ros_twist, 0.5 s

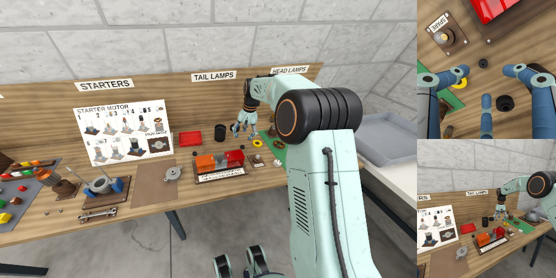R 559 -110 124, -1 0 -100, 88 48 -1, 58, tips 0 -37 147, 32 18 147, -32 18 147. Base. Camera 62 192 615, 71 -16 -69, -22 -98 0

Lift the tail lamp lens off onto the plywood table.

twist: {linear: {x: -0.103, y: 0.190, z: 0.019}, angular: {x: -0.01, y: 0.00, z: -0.60}}
gripper: {position: 0.098}
thumb: {thumb_x: 0.000, thumb_y: -0.016, thumb_z: 0.000}
index: {index_x: 0.014, index_y: 0.009, index_z: 0.000}
middle: {middle_x: -0.014, middle_y: 0.007, middle_z: 0.000}
cmd_vel: {linear: {x: 0.000, y: 0.000}, angular: {z: 0.000}}
